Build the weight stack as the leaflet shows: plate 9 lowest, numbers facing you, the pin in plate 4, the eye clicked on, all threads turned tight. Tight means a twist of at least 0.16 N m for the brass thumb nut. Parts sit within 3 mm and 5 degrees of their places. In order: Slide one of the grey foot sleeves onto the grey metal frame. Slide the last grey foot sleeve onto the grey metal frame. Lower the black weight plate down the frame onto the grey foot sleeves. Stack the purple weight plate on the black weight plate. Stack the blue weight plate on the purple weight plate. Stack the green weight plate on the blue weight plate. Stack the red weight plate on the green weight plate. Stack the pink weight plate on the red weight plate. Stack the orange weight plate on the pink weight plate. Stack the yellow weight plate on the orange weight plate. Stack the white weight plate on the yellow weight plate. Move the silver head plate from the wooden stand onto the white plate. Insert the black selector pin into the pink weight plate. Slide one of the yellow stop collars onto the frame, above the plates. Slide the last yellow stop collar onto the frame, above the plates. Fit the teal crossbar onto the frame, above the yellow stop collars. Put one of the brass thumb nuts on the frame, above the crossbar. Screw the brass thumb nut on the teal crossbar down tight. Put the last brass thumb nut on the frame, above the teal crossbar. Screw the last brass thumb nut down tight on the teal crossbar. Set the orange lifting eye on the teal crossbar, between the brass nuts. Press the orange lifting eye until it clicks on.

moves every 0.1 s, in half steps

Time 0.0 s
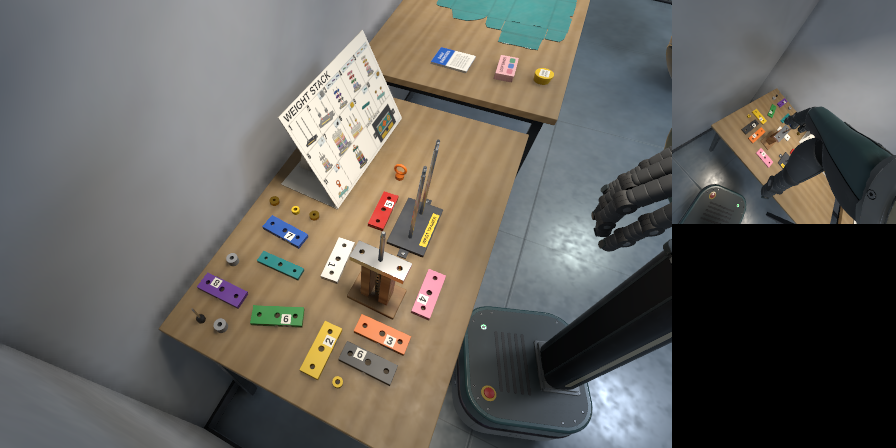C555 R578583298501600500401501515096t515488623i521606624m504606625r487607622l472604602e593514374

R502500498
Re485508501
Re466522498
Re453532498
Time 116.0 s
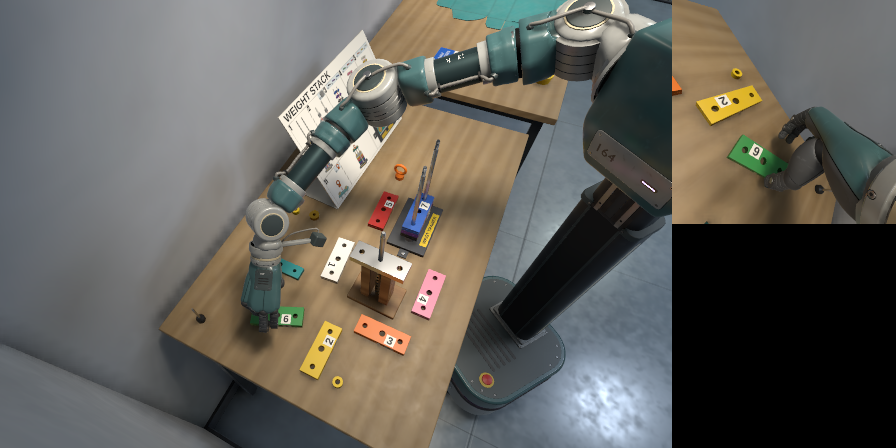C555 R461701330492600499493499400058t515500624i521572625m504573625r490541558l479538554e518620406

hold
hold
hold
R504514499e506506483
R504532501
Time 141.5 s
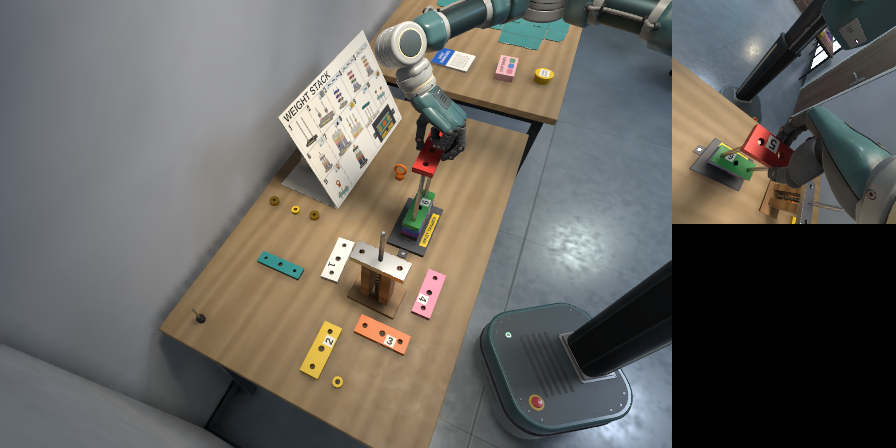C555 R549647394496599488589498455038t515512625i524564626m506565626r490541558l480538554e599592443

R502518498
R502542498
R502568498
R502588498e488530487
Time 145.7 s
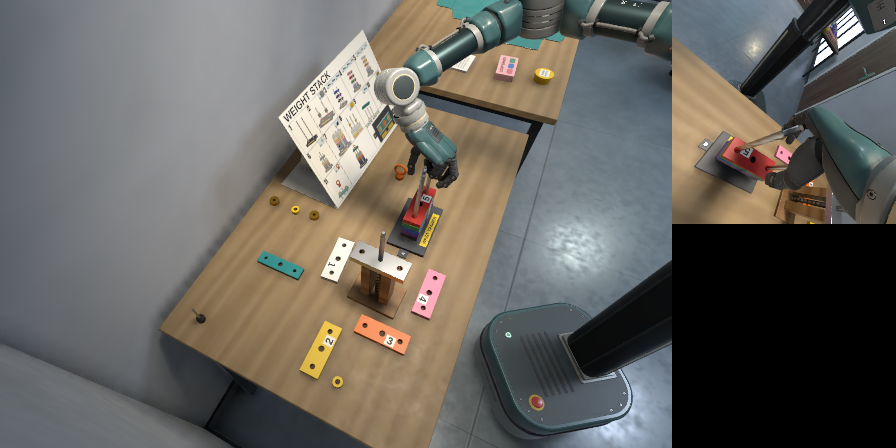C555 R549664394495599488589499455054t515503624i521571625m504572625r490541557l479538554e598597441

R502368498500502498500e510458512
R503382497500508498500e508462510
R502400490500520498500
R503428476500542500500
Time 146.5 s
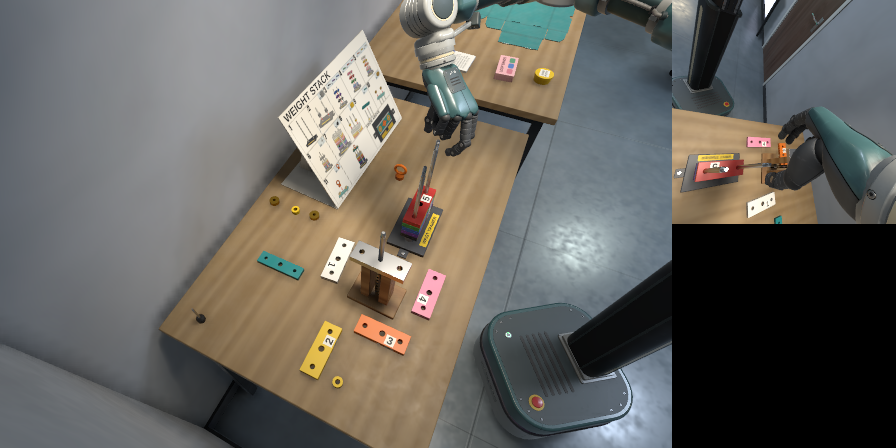C555 R549634385490599494548499412054t515503624i521571625m504572625r490541557l479538554e607588449

R501522457498582500500e545496526
R501528459500582500500
R502530462500582500500
R502530466500578500500
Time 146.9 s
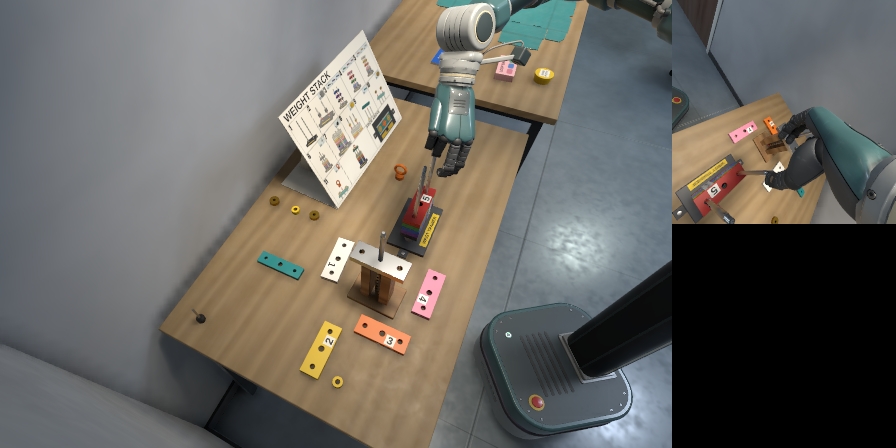C555 R549639377490599501489500401054t515503624i521571625m504572625r490541557l479538554e615588454

R501528467500572502500
R503528470498568502500
R502526472498564500500
R502526472500564500500
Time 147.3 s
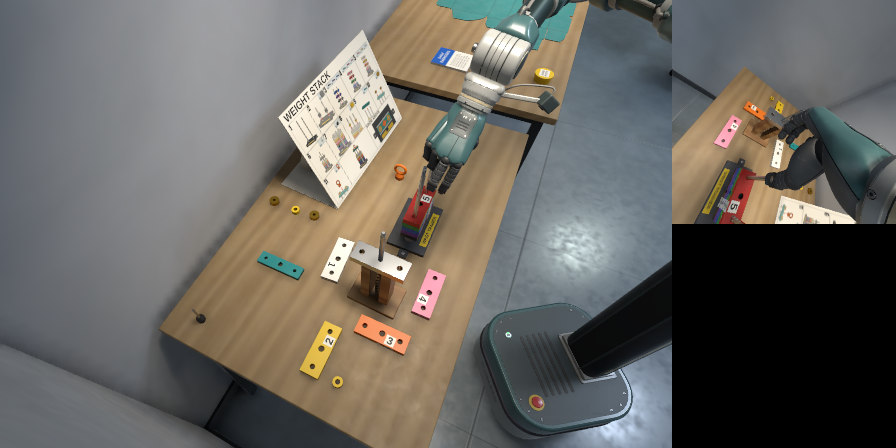C555 R549645371492599506441500419054t515503624i521571625m504572625r490541557l479538554e615589453

R502528472500566500500
R500530473498570502500e457510474
R498530473498576502500
R500532471500580502500
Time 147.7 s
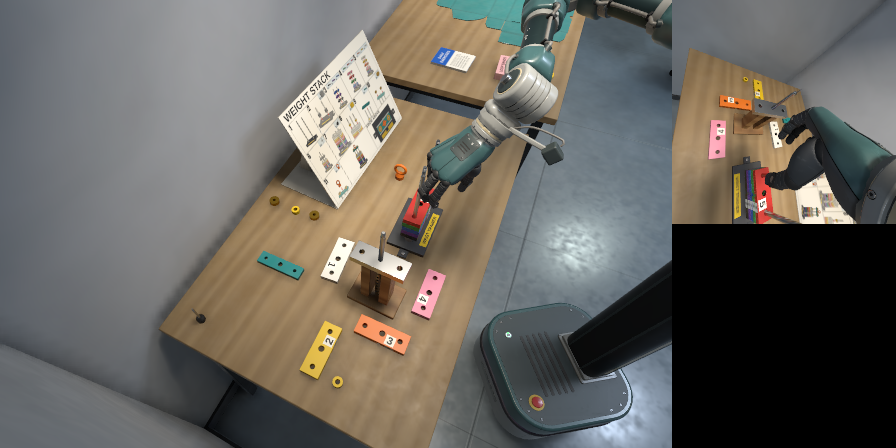C555 R548652366495599509409500460054t515503624i521571625m504572625r490541557l479538554e605592447

R501536469500582500500
R501538469500582500500
R500540471500580500500e428540417
R501548469500572500500e441546417
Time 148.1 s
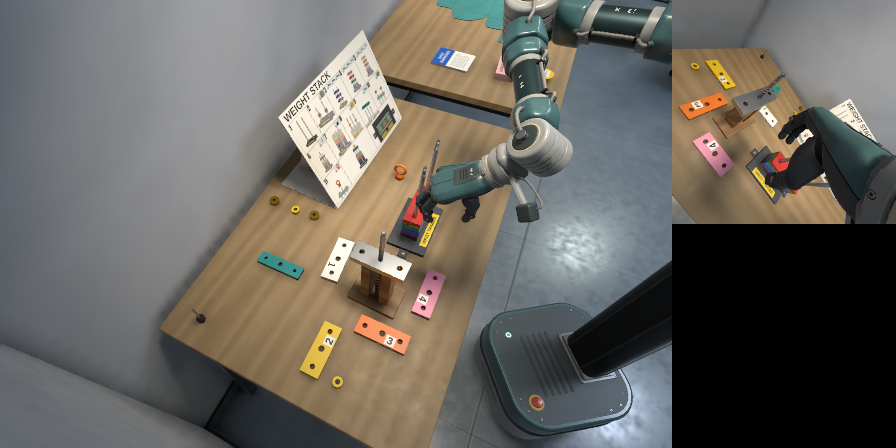C555 R548660360501599510402499519054t515503624i521571625m504572625r490541557l479538554e589600431

R502560464500558500500e454552420
R502586453502534500500e467558425
R502606447502514500500e480560432
R502610453e492558445
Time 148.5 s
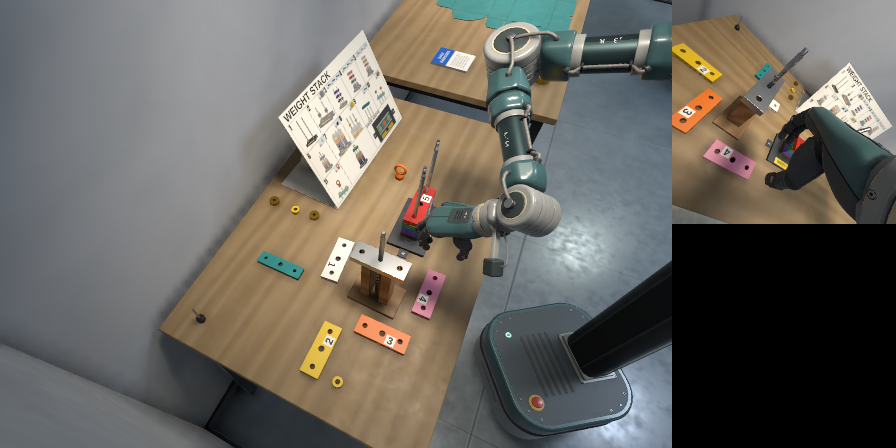C555 R548678351504599510411499546054t515503624i521571625m504572625r490541557l479538554e581613415

R502602464e500552455
R501586476e503542468
R503566486
R502544492
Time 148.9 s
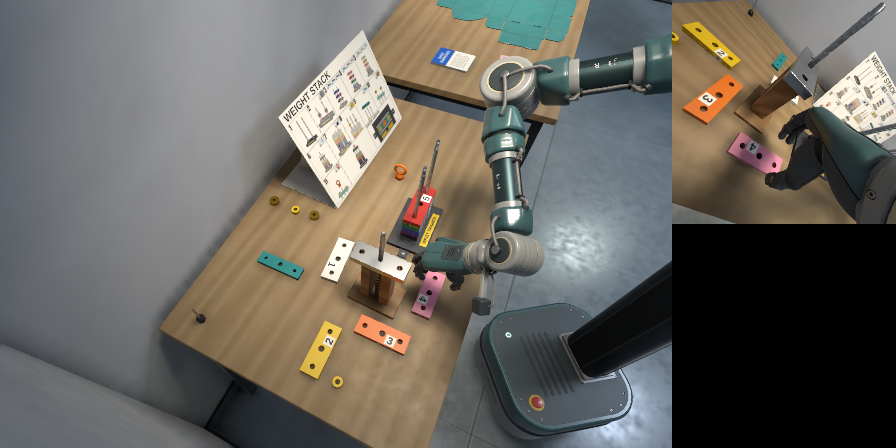C555 R548697345504599510411499546054t515503624i521571625m504572625r490541557l479538554e581622406

R503526497
R502512498
hold
hold
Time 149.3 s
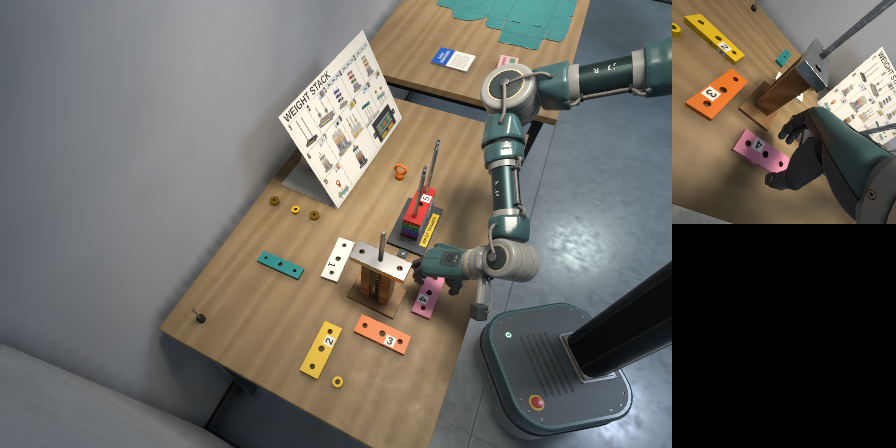C555 R548701345504599510411499546054t515503624i521571625m504572625r490541557l479538554e582624406

hold
hold
R496514499
R491532502500500502500
R491548504
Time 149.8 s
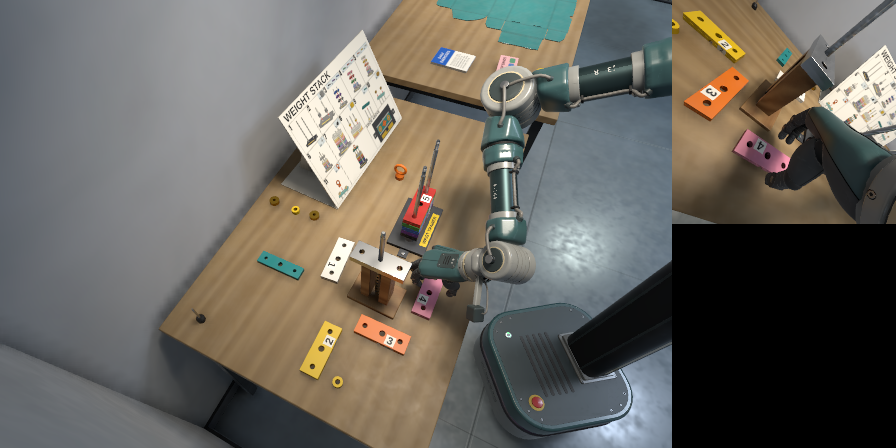C555 R547704345503599510411498546054t515503624i521571625m504572625r490541557l479538554e583626405

R491556504e507518489
R496546501e505514489
R500528498e504510493
R502514498
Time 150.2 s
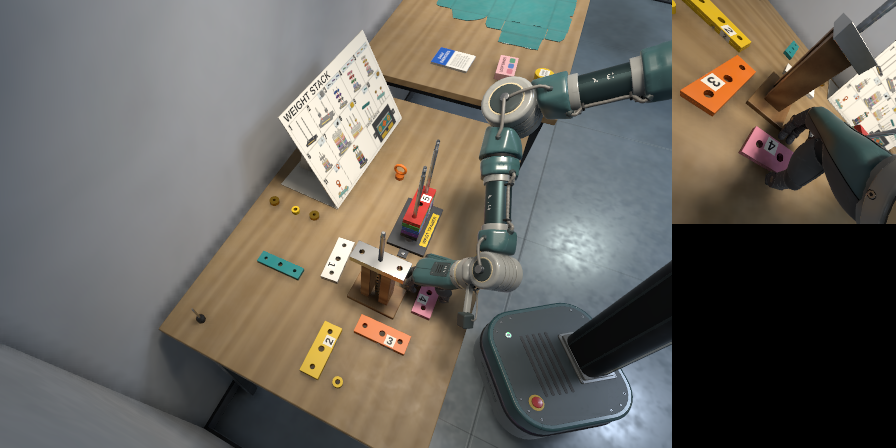C555 R546714346503599510411498546054t515503624i521571625m504572625r490541557l479538554e584629402

hold
hold
hold
Rt500507500i502496500m503495500r500499509l500501505
hold
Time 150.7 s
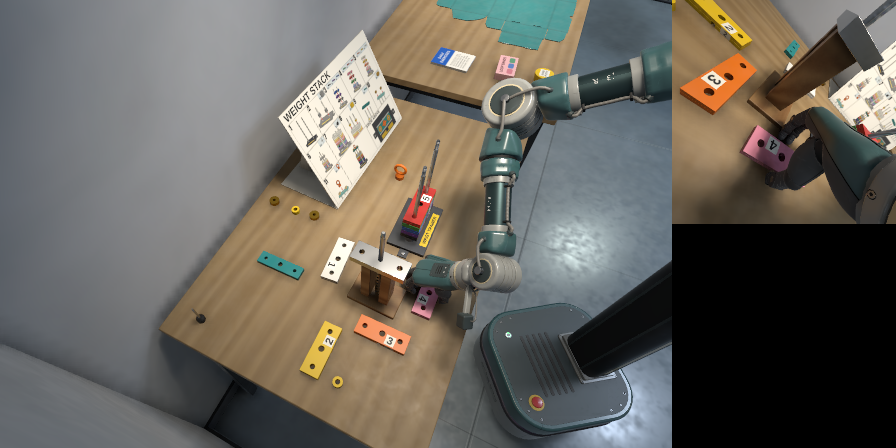C555 R546715346503599510411498546052t515504624i522571625m505571626r490540560l479538556e584630402

Rt500507500i502495500m502495500
Rt500502500i501495500m500495500
Ri500495500m500494500
Rt500501500i500495500m500494500
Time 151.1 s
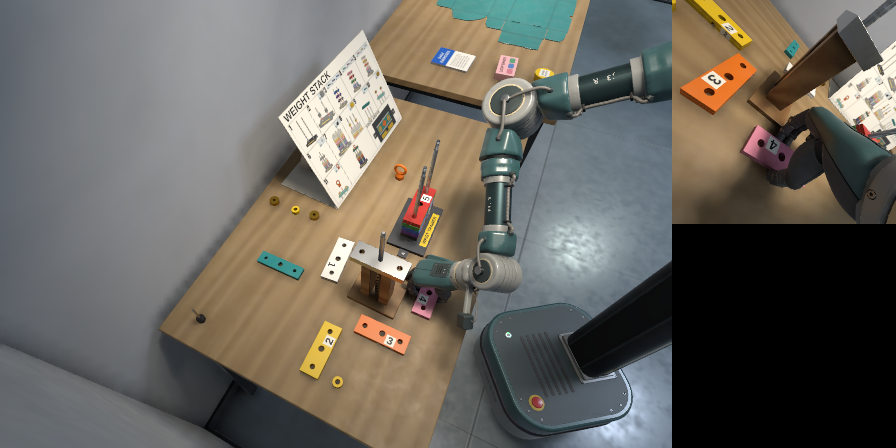C555 R546715346503599510411498546042t515507624i524564626m507564626r490540566l479539559e584630402

Rt500505500i500499500m500499499
Rt501517499i499495498m499495497r500500498l500500499
Rt502530496i498490496m499490495r500500497l501500497
Rt502536493i498485495m499485493r500500497
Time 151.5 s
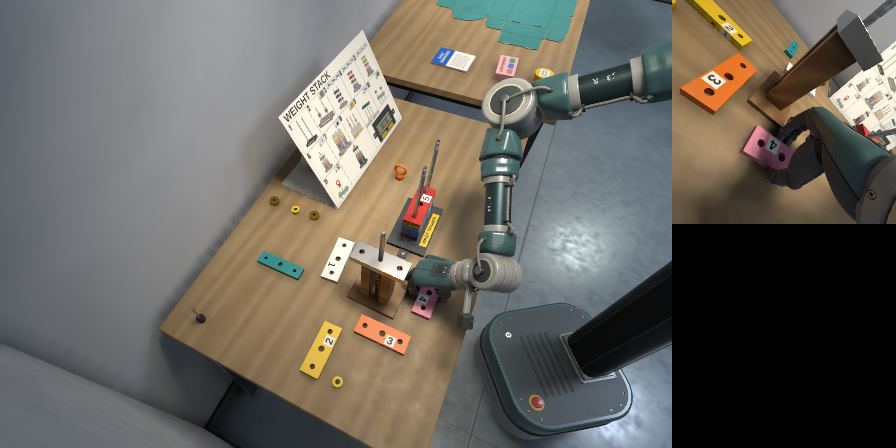C555 R546715346503599510411498546039t515509624i524563625m506563625r490540564l479539558e584630402

Ri498485495r500500497l501501497
Rt502536492i498483494m499483492r500500497
Ri497483494r500500497l500500498
Rr500500497l500500498
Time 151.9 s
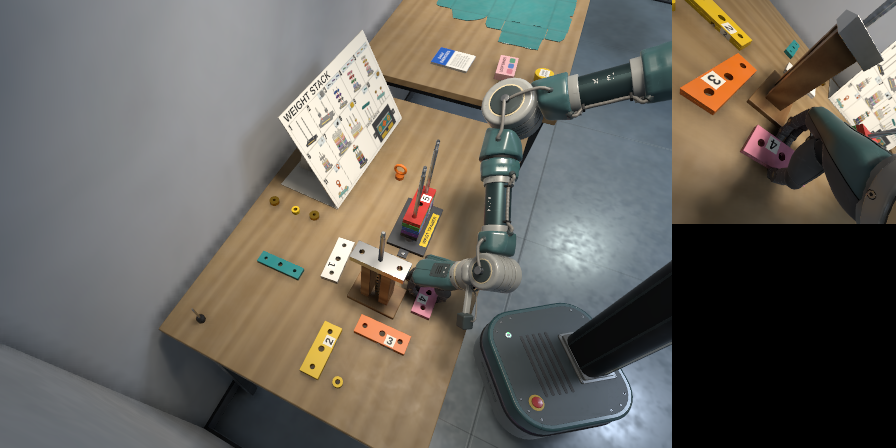C555 R546715346503599510411498546038t515510624i524563625m506563625r490540560l479540555e584630402

hold
Rr500501497l500501498
hold
Rm500483493l502498501
hold
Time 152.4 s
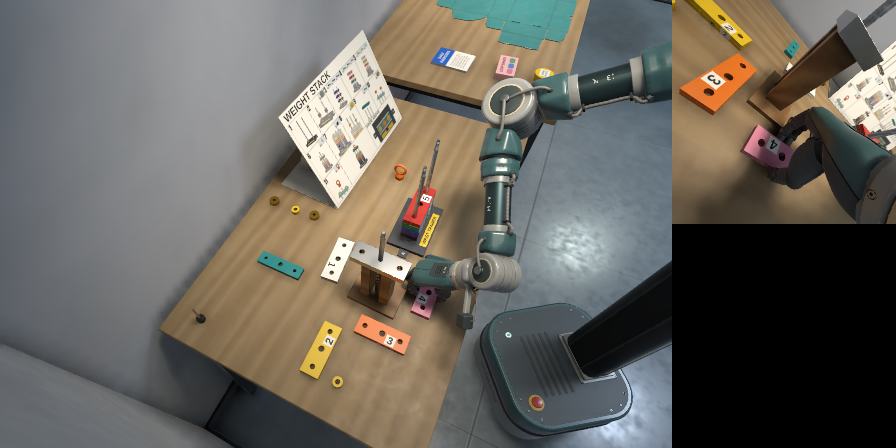C555 R546715346503599510411498546038t515511624i523563625m507563626r491541557l479539553e584630402

hold
hold
hold
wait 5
R507484495
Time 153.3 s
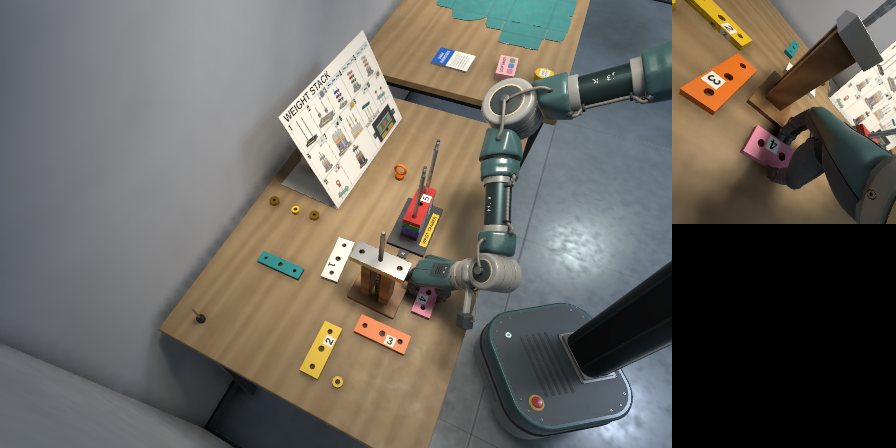C555 R546714346503599510411498546038t515511624i524563625m507564626r491541557l480538554e584630402

R511468494
R510448494
R510426494
R507400495e485456521
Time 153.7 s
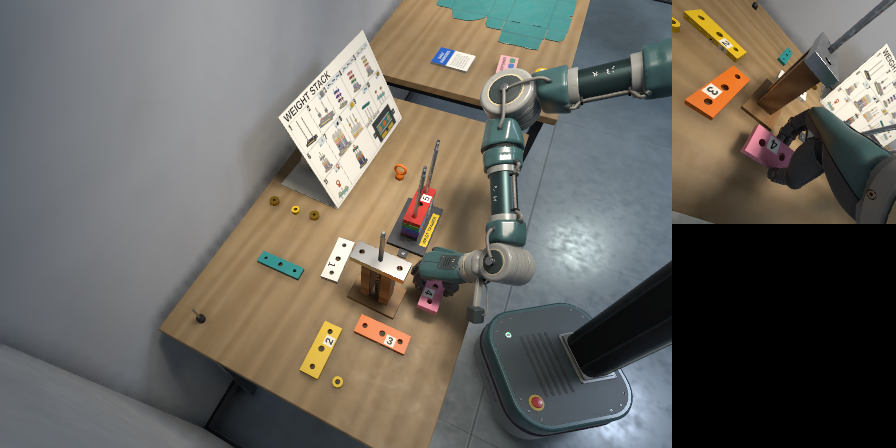C555 R548702345503600510411498546038t515511624i524563625m507564626r491541557l480538554e583626405

R503380497e482444525
R500370498e483442523
R500368498500498500500e483438521
R503378503500494500500e489442524
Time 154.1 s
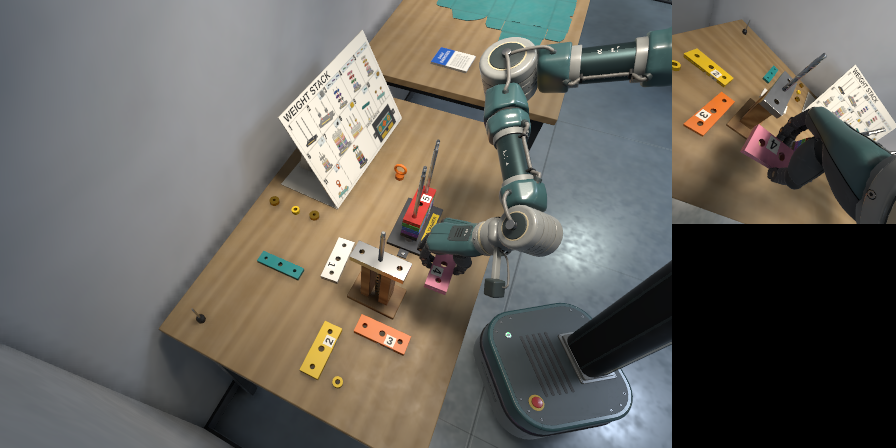C555 R548675345502600509410498545038t515511624i524563625m507564626r491541557l480538554e579614410

R503394507500486498500e497448532
R504416511500466498500e508448545
R504432511500448500500e520448560
R505446513502438500500e530454566
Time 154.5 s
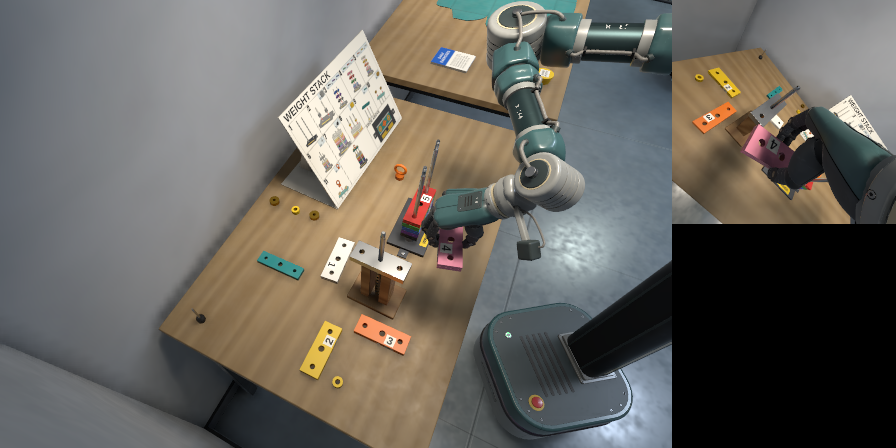C555 R548658348500600510401498517038t515511624i524563625m507564626r491541557l480538554e581603419

R503452515502434500500e541458573
R503456515500432500500e549460572
R504460517500432500500e557466574
R505460522500432500500e562470569
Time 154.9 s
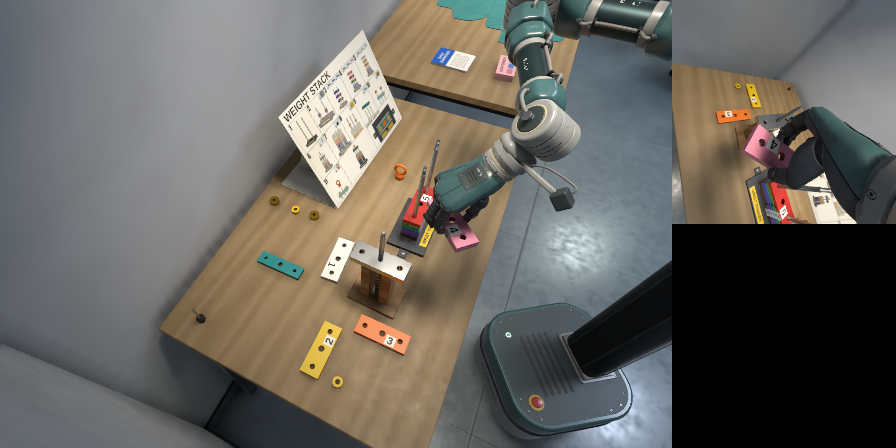C555 R548650352495599509406499466038t515511624i524563625m507564626r491541557l480538554e591595435

R503462523500432500500e561470559
R503464525502432500500
R504466528502434500500
R504470530500434500500
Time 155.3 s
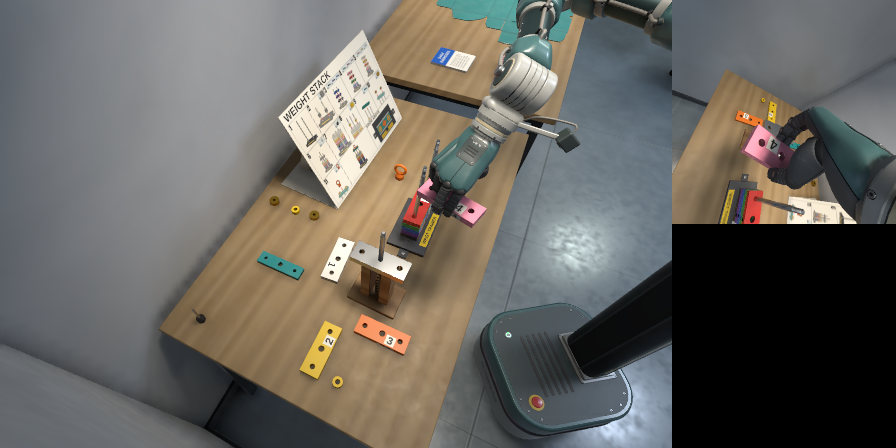C555 R548643358492599506434499425038t515511624i524563625m507564626r491541557l480538554e603589446

R503472531500436500500
R503474531500438500500
R503476533500436502500
R504480536502434502500
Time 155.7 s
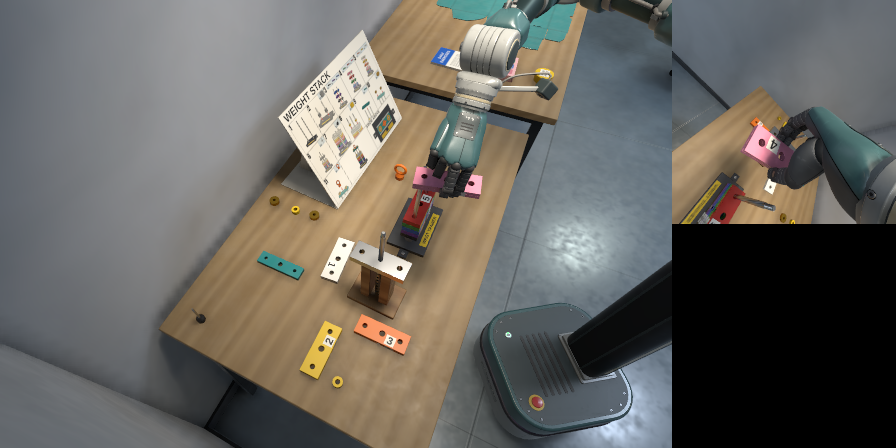C555 R548638365489599501476498403038t515511624i524563625m507564626r491541557l480538554e609588450

R504482538502432500500
R506484538500430500500
R506488538500430500500
R505492540502430500500e476496487
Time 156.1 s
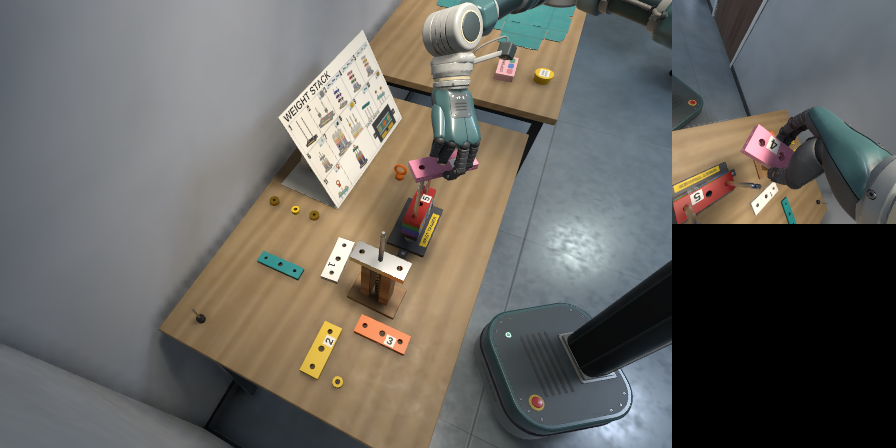C555 R549636374490599495527498404038t515511624i524563625m507564626r491541557l480538554e608589449

R505494540502430500500
R503496540502430500500
R505500540502432500500
R505504542502438500500
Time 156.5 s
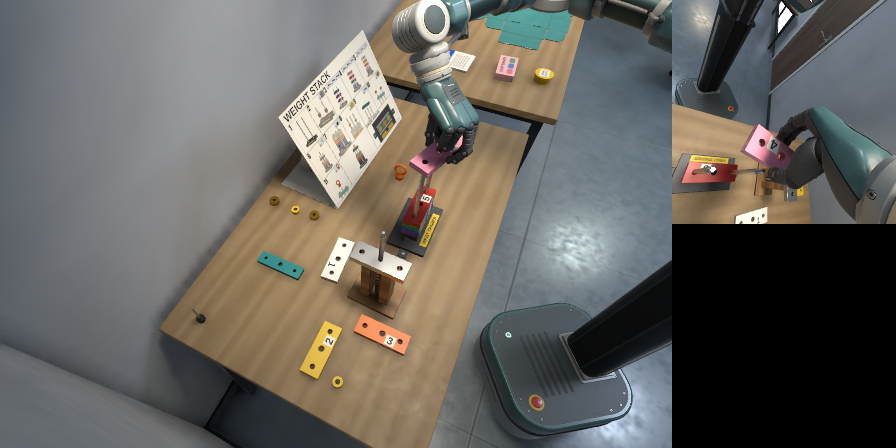C555 R549636383493599489570497429038t515511624i524563625m507564626r491541557l480538554e602589445

R505508542502444500500
R505514542502454500500
R505518540502466500500
R506518530502482500500e495500497
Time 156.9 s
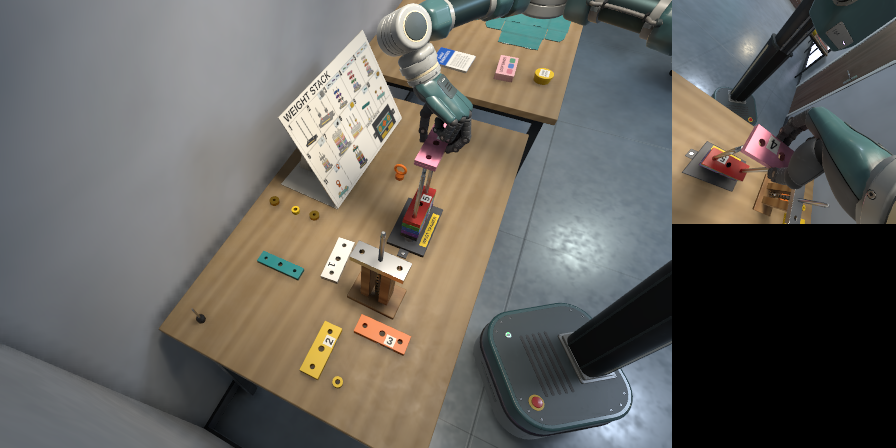C555 R549640392497599487588497453038t515511624i524563625m507564626r491541557l480538554e599590443

R505516515502492500500e500496500
R503508505e497502497
Re497504497
hold
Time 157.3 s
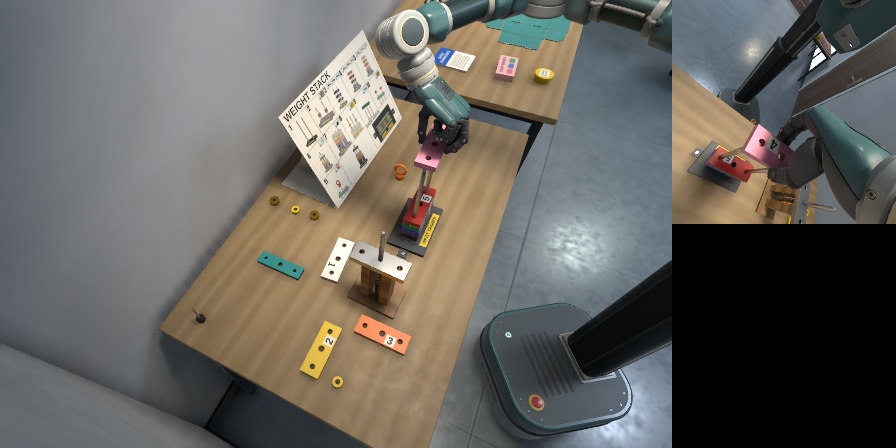C555 R549642394497599488589497455038t515511624i524563625m507564626r491541557l480538554e599590443

hold
hold
R502496498
R502500500
R502504500500502502500
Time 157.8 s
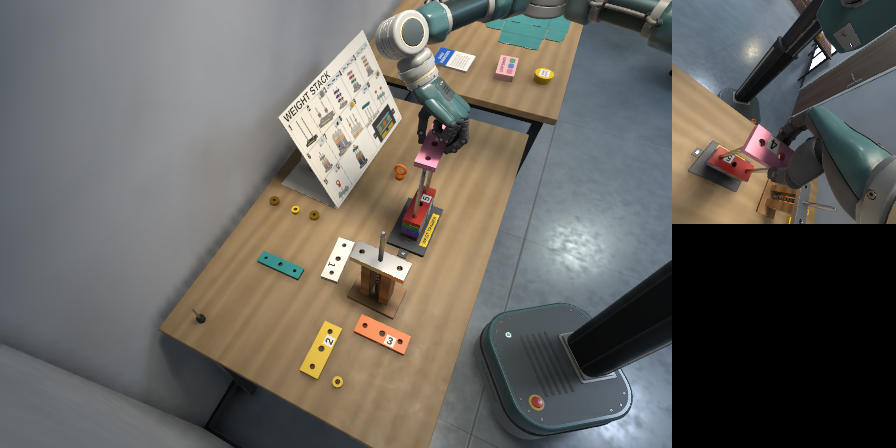C555 R549642394497599488589497455038t515511624i524563625m507564626r491541557l480538554e599590443

R502506500
R502506500
R502506498
R503506497
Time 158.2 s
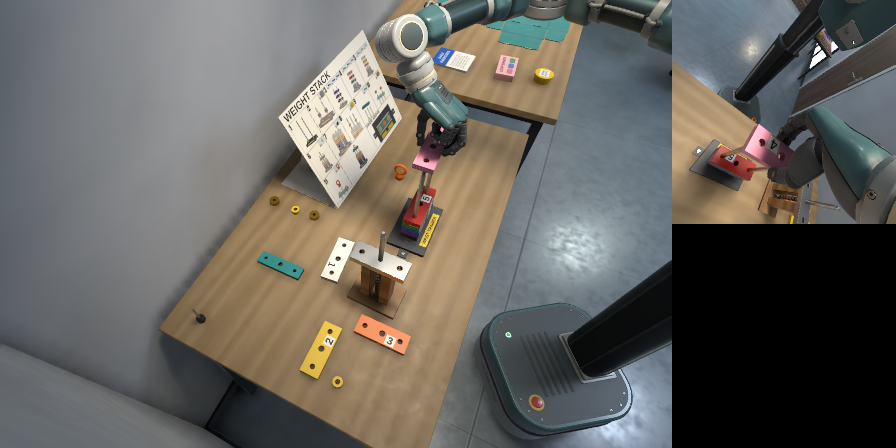C555 R549645394496599488589498454038t515511624i524563625m507564626r491541557l480538554e599591443

R503504497
R502504498
R502504498
R502502498
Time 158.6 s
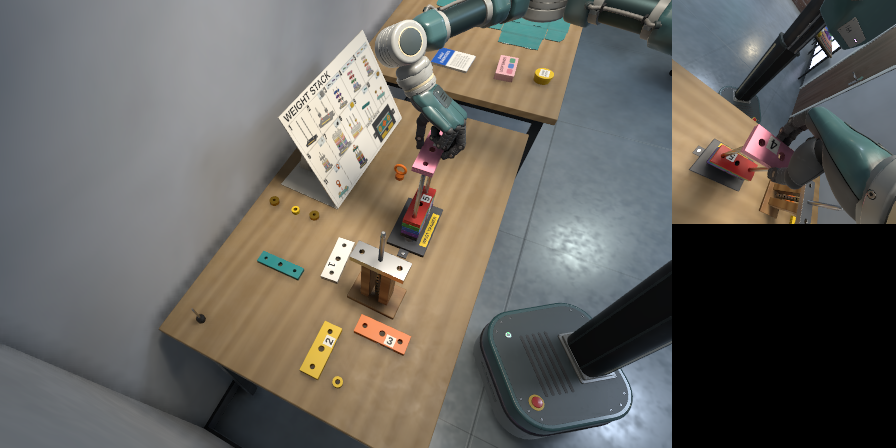C555 R549647394496599488589498454038t515511624i524563625m507564626r491541557l480538554e599592443

hold
hold
hold
R504510499
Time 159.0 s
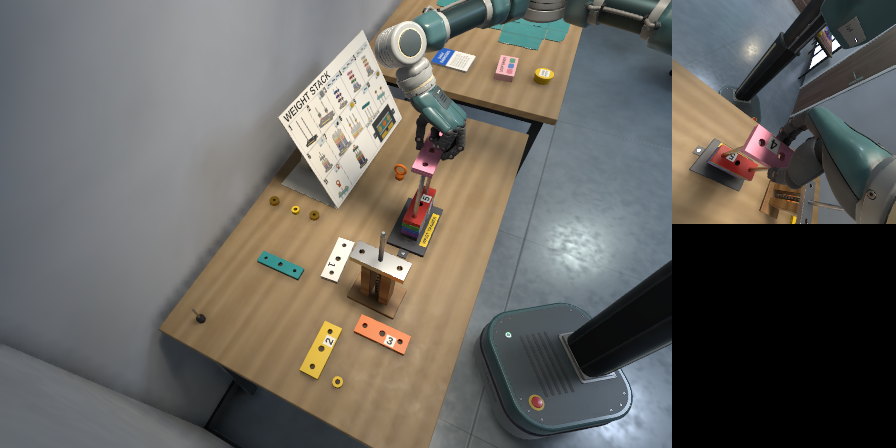C555 R549647394496599488589498454038t515511624i524563625m507564626r491541557l480538554e599592443

R504528499
R502552498
R500572498e493520492
R502586498e492524490
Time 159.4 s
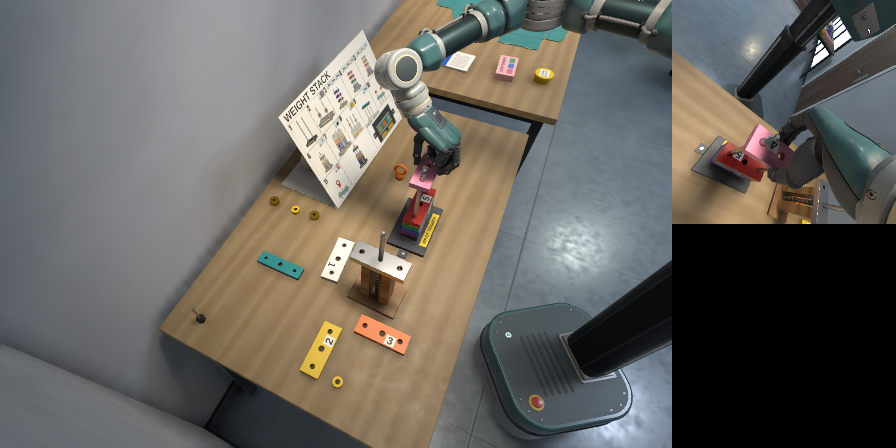C555 R549661394496599488589497454038t515511624i524564625m507564626r491541557l480538554e598595442

R502588498e489534485
R502590500e489534483
R502586498e486536480
R500572498e488532481
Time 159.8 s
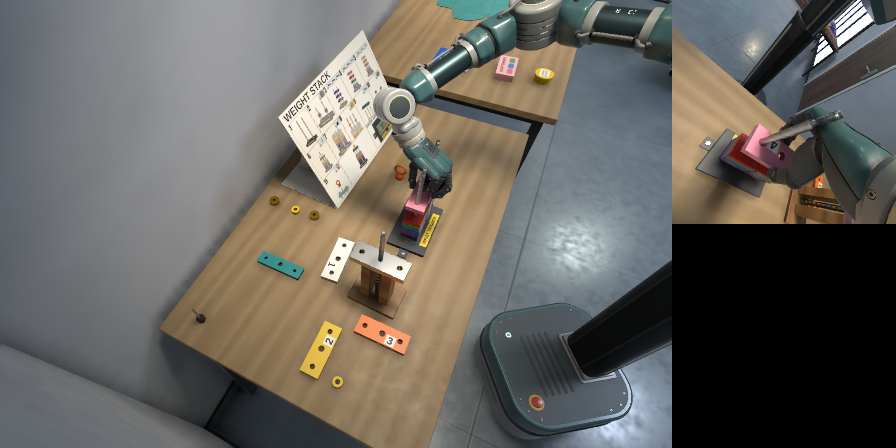C555 R549681394497599488589497454038t515511624i524564626m507564626r491541557l480538554e596603438

R502558498e489526483
R502536500e496516491
R502520500e495510493
R502506498
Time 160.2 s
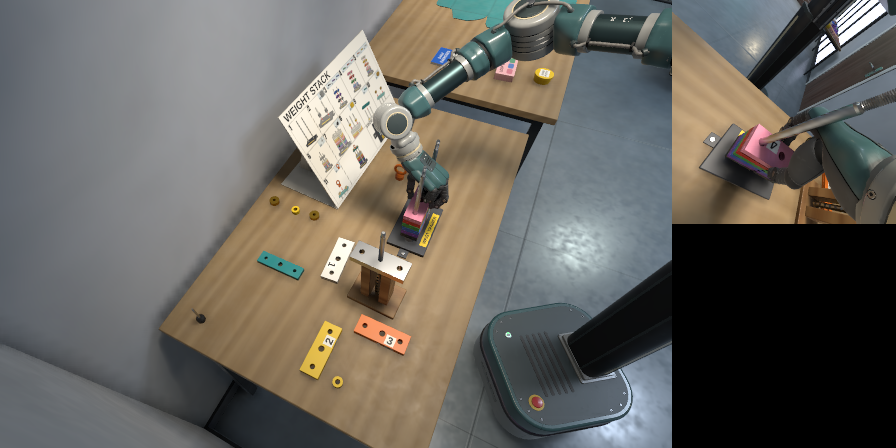C555 R549689394496599488589497454038t515511624i524564626m507564626r491541557l480538554e595607436

hold
hold
hold
Rt501488500i500507500m501507500l499500501
Rt503485499i500506499m501506499
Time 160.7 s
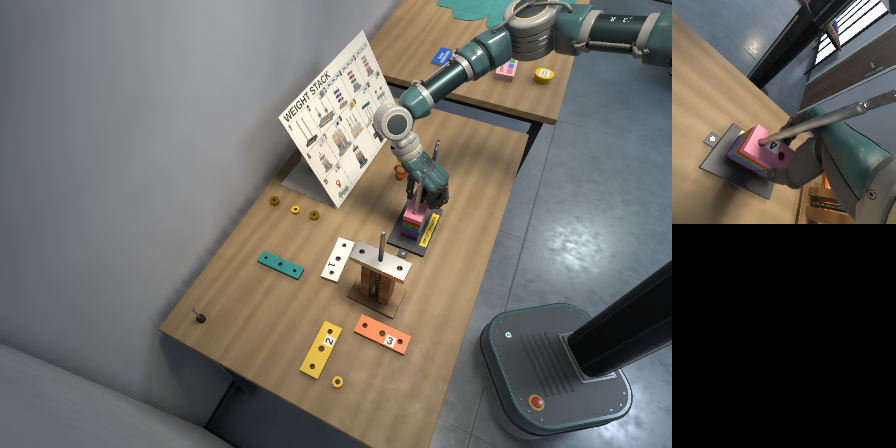C555 R549689394496599488589498454044t515507625i523566625m508566626r491541557l479538554e595607436

Rt504485499i500506499
R502502500t501488499i500507500m499506500
Rt498497500i499504501m498504500
Rt497502500i498502501m497502500
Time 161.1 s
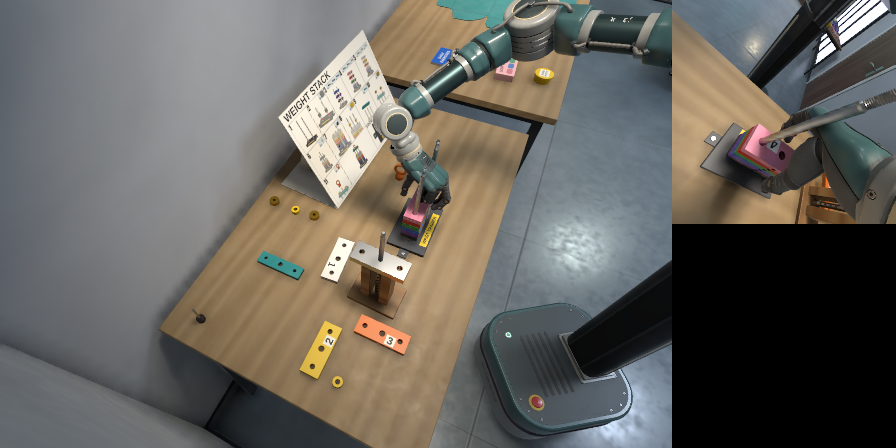C555 R549689394496599488589498454065t516494624i523573625m507573626r491541557l479538554e594607436

Rt498505500i498499500m497500500
Rt499505501
hold
Rt500502500
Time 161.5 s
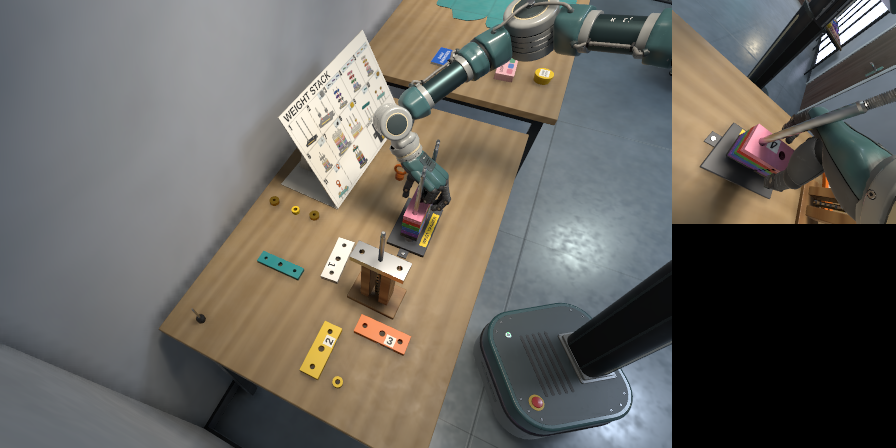C555 R549689394496599488589498454058t515500624i521572625m504573626r491541557l479538554e594607436

Rt500501500
hold
R502496498
R503484497
R503466497500502500500
R502438498
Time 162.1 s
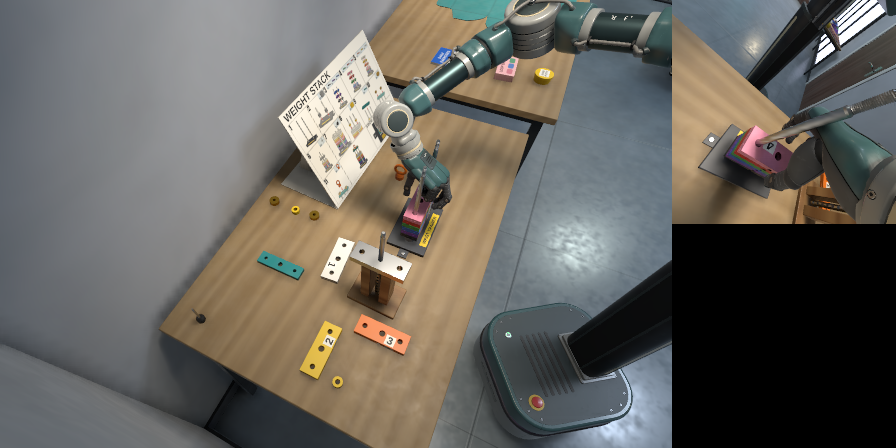C555 R549686394496599488588498453058t515500625i521572625m504573626r491541557l479538555e595606437

R504412499
R504392499e512458521
R503382497e507456516
R503386497e506464511
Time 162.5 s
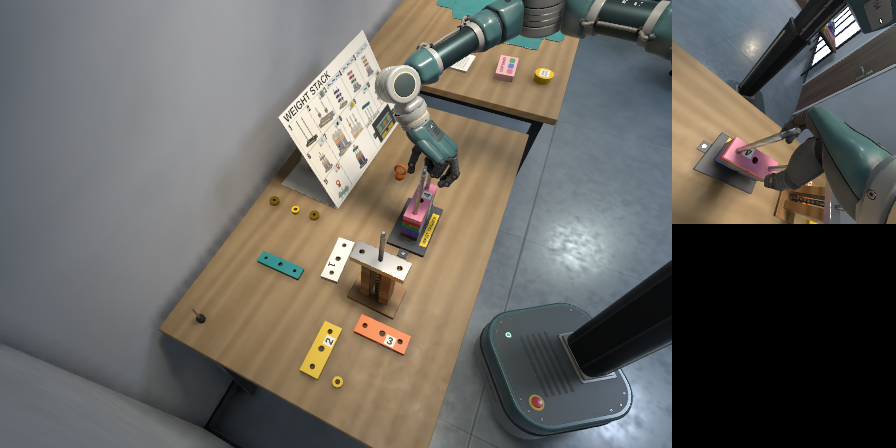C555 R549664394496599488588498453058t515500625i521572625m504573626r491541557l479538555e598597441

R502400498498500498500e508466510
R504418499e501472504
R502436498e502482502
R503458497
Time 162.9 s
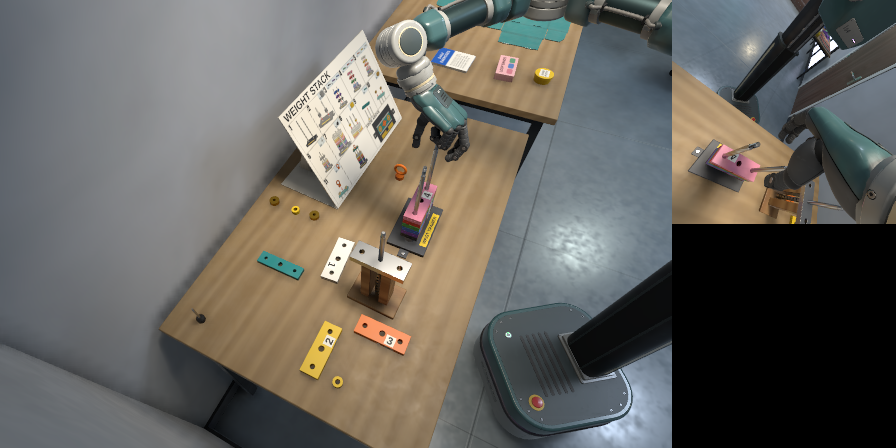C555 R549645394497599487588497453058t515500625i521572625m504573626r491541557l479538555e599591443

R503474497
hold
R502496498
hold
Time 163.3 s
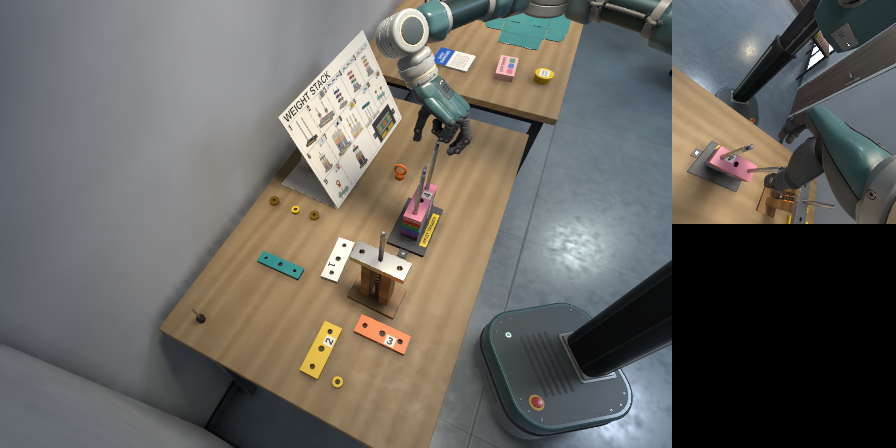C555 R549642394497599487588497453058t515500625i521572625m504573626r491541557l479538555e599590443

hold
Ri500501500
Rt517510501i500511501m500505501r500500501
Rt544532495i502535496m499526503r500496515l501498506
Rt555558479i504553485m500551497r497514551l498505532
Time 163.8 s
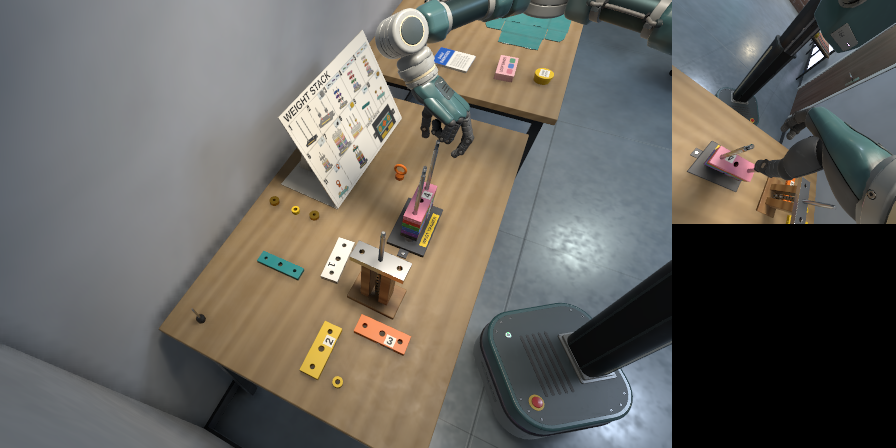C555 R549642394497599487588497453060t549520624i522597624m504591629r491537568l478536559e599590443

Rt536574461i505553474m500563482r492566559l488540549
Rt494574455i503531480m501547478r492601525l485579527
Rt483545471r494586487l485573500
Rt485518489i501506493m500510491r500532486l491535488
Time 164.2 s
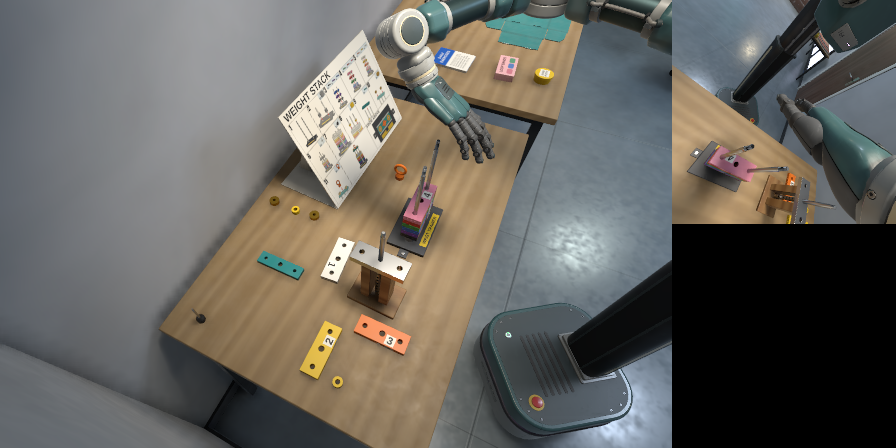C555 R549642394497599487588497453029t561600577i526639601m504648607r482637605l463613595e599590443

Rt493503500i501500500m500497502r501506495l498509493
Rt494494509i502493507m500450521r502473515l499494504
Rt489487514i502479517m501402501r505423507l505458512
Rt482481515i502475517m501406457r507405466l513426489
